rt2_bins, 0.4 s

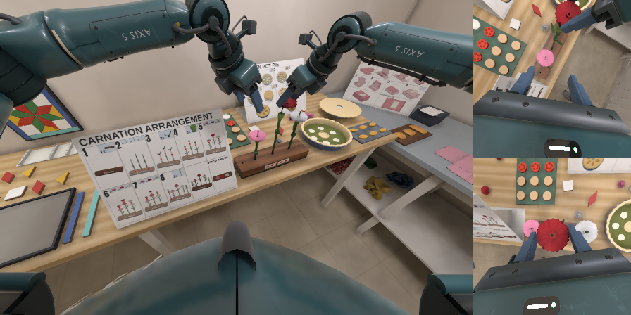R 597 -162 297, 39 31 -87, 61 -79 0, 60. L 517 -34 330, 31 -40 -86, -79 -61 0, 66. Base. Head 0 46. Camera 110 0 535, 70 0 -72, 0 -100 0

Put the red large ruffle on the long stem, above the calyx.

0 134 133 118 128 128 128 138 128 127 128 128 128 128 103 128 128 128 128 128
